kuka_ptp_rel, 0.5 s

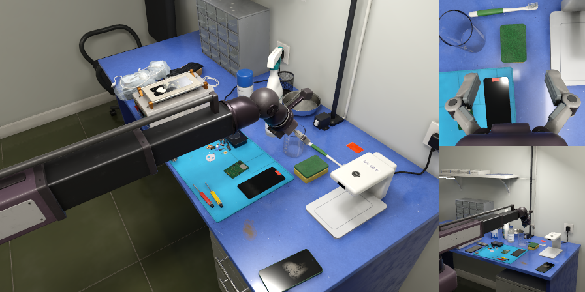R joints 1 171 174 1 -53 -2, 994 -14 193, 61 0 -79, 1 -100 0, 70. Torso joints 598. Camera 486 -545 791, 33 68 -66, 86 -50 -8

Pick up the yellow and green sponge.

PTP_REL {A1 0.01, A2 -1.6, A3 -1.6, A4 0.07, A5 1.08, A6 -0.05}
SET_torso({t1 -49.9})
